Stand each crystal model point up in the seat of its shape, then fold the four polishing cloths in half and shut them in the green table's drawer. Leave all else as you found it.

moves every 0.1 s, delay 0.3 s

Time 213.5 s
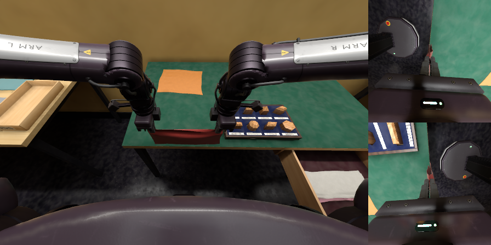C554 R533612320500600500499500400003e597519291 L468612320500600500500500600003e403520293 E500554

hold
hold
B500499500
B500496500
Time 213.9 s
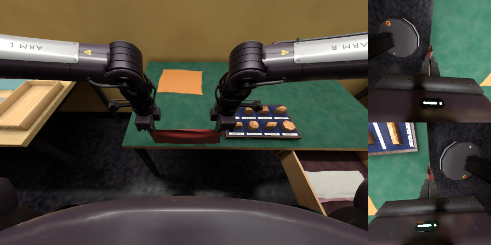C554 R533612320500600500499500400003e597519291 L468612320500600500500500600003e403520293 E500554

B500491500
B499485500
B499480500
B498475499
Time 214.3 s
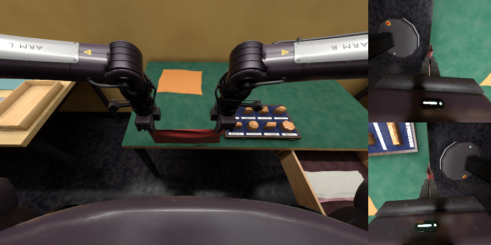C554 R533612320500600500499500400003e597519291 L469612320500600500500500600003e404520293 E500554

B498470499
B498465499
B498461499
B498457499
